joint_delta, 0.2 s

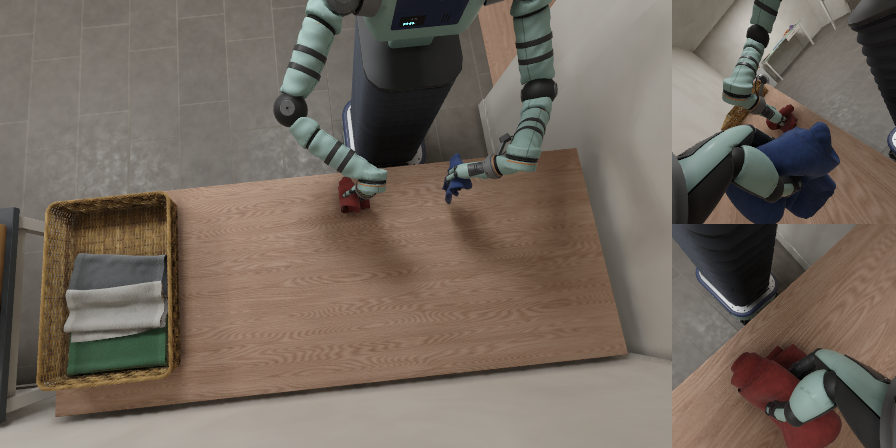R joints 59 45 -66 85 97 -105 -3, 476 -246 44, -3 -72 -69, 3 69 -72, 12, tips 12 24 105, 18 49 106, 3 49 105. L joints 47 26 -23 89 109 -107 -13, 485 70 152, 0 -7 -100, 2 100 -7, 13, tips 13 -26 104, 18 -51 105, 4 -53 105. Torso joints 285. Base. Camera 792 -304 1186, -20 1 -98, 10 99 -1

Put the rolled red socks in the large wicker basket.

R528461457470501448554488t502513496i499492497m500497499 L503504505502513500502487t501489497i499507498m500504498 B500500500
